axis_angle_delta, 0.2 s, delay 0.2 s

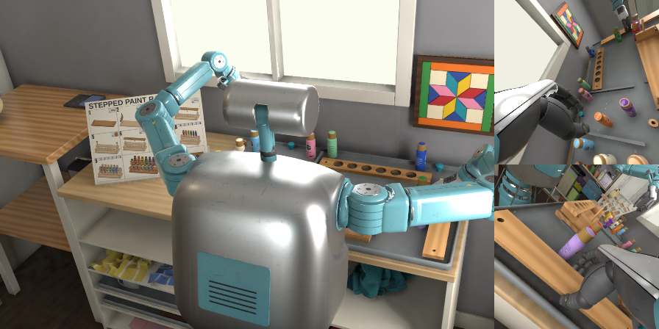R 518 -364 34, 0 0 -100, -3 100 0, 51, tips 15 12 125, 24 79 125, 6 79 125. L 624 279 240, 0 0 -100, -64 77 0, 29, tips 14 -25 125, 24 -69 126, 7 -69 126. Base. Camera -887 -479 1082, 75 40 -53, 41 -91 -10

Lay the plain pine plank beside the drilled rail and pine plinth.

right position: 0.1 0.0 7.2; rotation: -0.53 -0.82 -0.19 0.1; gripper: 3.7; thumb: 0.1 1.1 -0.1; index: -0.1 -0.5 -0.1; middle: 0.0 -0.6 -0.1
left position: 0.0 0.0 0.0; gripper: 2.8; thumb: 0.0 0.0 0.0; index: 0.0 0.0 0.0; middle: 0.0 0.0 0.0
base: 0.0 0.0 0.0
